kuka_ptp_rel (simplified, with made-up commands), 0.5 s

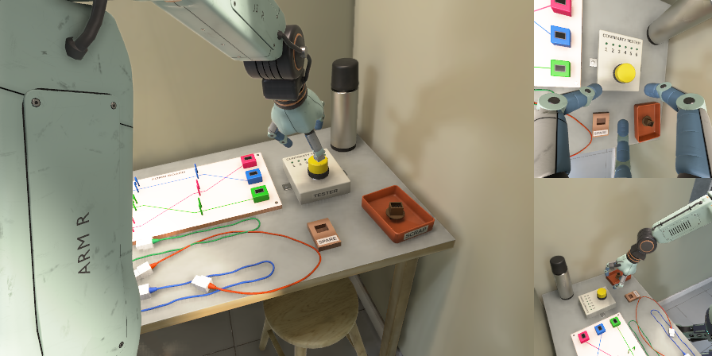R joints -5 8 108 -3 24 79, 538 43 180, 48 3 -88, 28 -95 12, 66, tips 0 -40 146, 35 21 146, -36 21 146. Torso joints 153. Base. Camera -18 -203 554, 67 43 -60, 46 -88 -12

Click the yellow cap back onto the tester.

PTP_REL {A1 0.02, A2 -0.74, A3 1.26, A4 0.08, A5 -1.54, A6 -0.05}
GRIP(65.8)
